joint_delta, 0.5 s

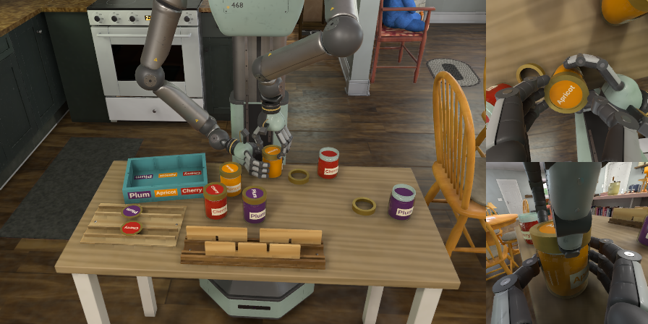R joints 9 27 -108 75 53 23 124, 241 60 843, 53 84 -8, 85 -53 -1, 68, tips 0 -47 145, 23 39 147, 0 40 147, -23 40 146. L joints 79 4 -131 122 -61 -30 -85, 238 60 901, 1 4 -100, -35 -94 -4, 64, tips 0 40 145, 23 -35 146, 0 -41 147, -23 -36 147. Torso joints 912. Base. Camera 1536 79 1703, -83 -8 -55, -8 100 -2

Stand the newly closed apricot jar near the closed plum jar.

R499535473521530514506526t500485499i500515500m500514500r500514500 L526499518534477516530485t500462488i500517496m500525496r500520495 B500500500
